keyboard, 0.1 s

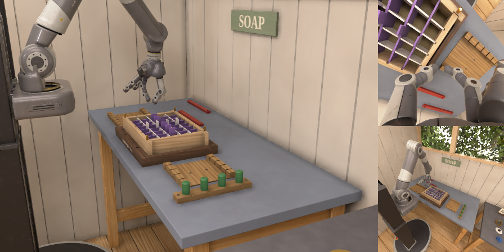R -171 428 1710, -11 99 7, -82 -13 56, 13, tips 0 -20 176, 30 125 157, 0 17 178, -30 124 157. Base. Camera 575, 0 31 95, 100 2 0

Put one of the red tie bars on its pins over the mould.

B 0 0 2.7
